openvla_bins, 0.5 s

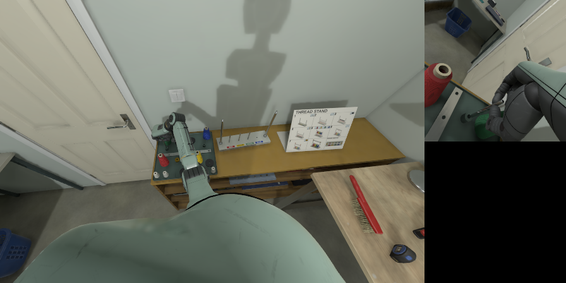R -330 -9 944, -9 43 90, -99 -8 -6, 0, tips 22 42 128, 25 63 131, 8 52 82, -13 49 73. Base. Head 24 54. Camera 865, 0 -59 -81

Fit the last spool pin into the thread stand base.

128 125 125 128 128 128 0 128 128 128 128 128 128 128 129 124 128 130 125 128 128 128 128 128
